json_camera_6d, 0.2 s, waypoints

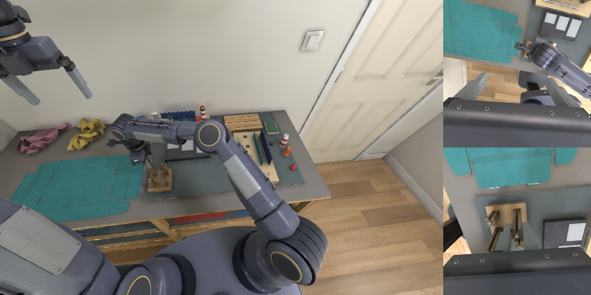R -319 69 729, 0 62 79, -12 -78 61, 19. L -399 -127 414, 0 61 79, 97 -18 14, 110. Base. Head -13 52. Camera 746, 0 -61 -79
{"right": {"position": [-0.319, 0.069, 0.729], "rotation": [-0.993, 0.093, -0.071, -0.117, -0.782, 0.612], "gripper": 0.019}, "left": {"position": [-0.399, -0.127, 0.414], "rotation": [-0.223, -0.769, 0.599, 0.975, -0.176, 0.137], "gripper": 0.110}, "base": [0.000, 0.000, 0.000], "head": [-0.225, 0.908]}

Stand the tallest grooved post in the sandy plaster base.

{"right": {"position": [-0.319, 0.063, 0.720], "rotation": [-0.993, 0.093, -0.071, -0.116, -0.782, 0.612], "gripper": 0.000}, "left": {"position": [-0.399, -0.127, 0.414], "rotation": [-0.223, -0.770, 0.598, 0.975, -0.175, 0.137], "gripper": 0.110}, "base": [0.000, 0.000, -0.001], "head": [-0.226, 0.908]}
